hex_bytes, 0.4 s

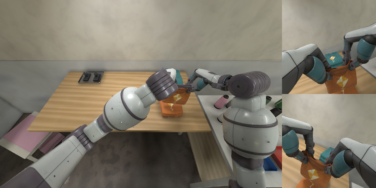R 259 421 428, -34 92 21, -6 -24 97, 1, tips 20 41 155, 33 61 154, 6 64 155. L 171 417 424, 34 91 22, -6 25 -97, 1, tips 18 -42 154, 25 -64 155, 4 -63 155. Base. Head 0 48. Camera 672, 0 74 67, 100 0 0

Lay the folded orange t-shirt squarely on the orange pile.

7D978184481180F7CEFFF8008008008008008008008008007F387F85D7FA7F37C3FFF800800800800800800800800800800800800800800
